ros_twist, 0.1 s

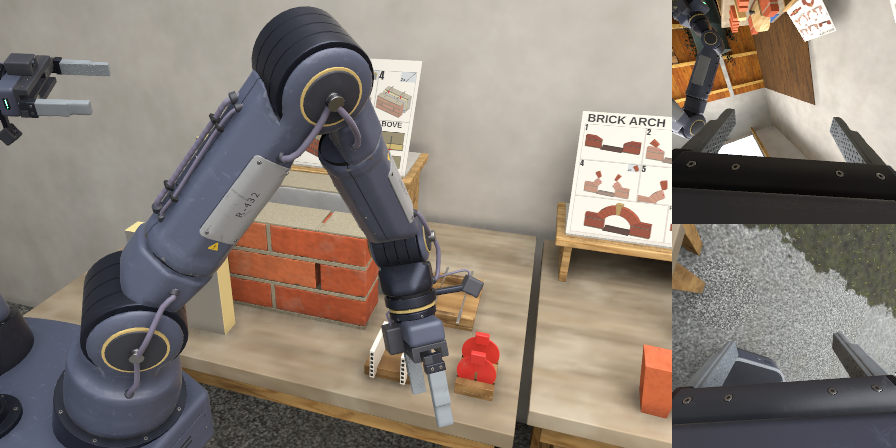R 260 -500 198, -26 -31 -91, -78 -50 39, 110. L 318 69 571, 48 -87 -7, 85 45 27, 110. Base. Camera -339 -636 766, 82 37 -44, 41 -91 -2

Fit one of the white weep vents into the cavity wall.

right_twist: {linear: {x: 0.234, y: 0.108, z: -0.145}, angular: {x: 0.20, y: -0.32, z: 1.35}}
right_gripper: {position: 0.110}
left_twist: {linear: {x: 0.000, y: 0.000, z: 0.000}, angular: {x: 0.00, y: 0.00, z: 0.00}}
left_gripper: {position: 0.110}
cmd_vel: {linear: {x: 0.000, y: 0.000}, angular: {z: 0.00}}
